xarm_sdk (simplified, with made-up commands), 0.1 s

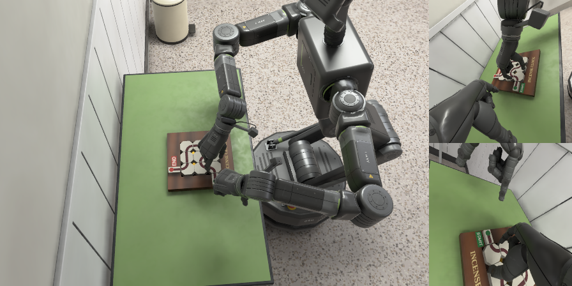R 477 237 859, 0 0 -100, 76 65 0, 35, tips 15 11 125, 15 78 125, 6 45 62, -10 43 56, -22 41 51. L 451 388 934, 0 0 -100, -64 77 0, 72, tips 15 13 123, 15 -105 124, 7 -44 74, -10 -41 66, -22 -39 60. Camera 589 907 2027, -9 -54 -84, -99 16 1
right.set_servo_cartesian([476.5, 236.8, 858.6, 179.9, -0.1, 130.7])
right.set_gripper_position(313)
right.move_thumb(14.6, 11.4, 124.5)
right.move_index(14.8, 78.3, 125.4)
right.move_middle(6.3, 45.1, 62.3)
right.move_ring(-9.9, 43.0, 55.8)
right.move_little(-21.7, 41.5, 50.8)
left.set_servo_cartesian([451.4, 388.2, 933.7, -179.9, -0.2, -140.0])
left.set_gripper_position(635)
left.move_thumb(14.8, 12.5, 122.7)
left.move_index(15.1, -104.9, 124.0)
left.move_middle(6.5, -43.5, 74.1)
left.move_ring(-10.1, -40.6, 66.3)
left.move_little(-21.6, -39.2, 59.6)

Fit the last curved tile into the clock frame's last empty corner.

right.set_servo_cartesian([473.9, 204.0, 905.1, 179.9, -0.1, 130.7])
right.set_gripper_position(470)
right.move_thumb(14.6, -2.4, 124.5)
right.move_index(14.8, 94.3, 125.4)
right.move_middle(6.3, 43.5, 70.1)
right.move_ring(-9.8, 40.8, 61.6)
right.move_little(-21.3, 39.9, 55.5)
left.set_servo_cartesian([451.4, 388.0, 933.8, -179.9, -0.2, -140.0])
left.set_gripper_position(632)
left.move_thumb(14.9, 11.5, 123.1)
left.move_index(15.1, -105.3, 123.7)
left.move_middle(6.5, -43.5, 74.2)
left.move_ring(-10.1, -40.7, 66.2)
left.move_little(-21.4, -39.2, 59.6)
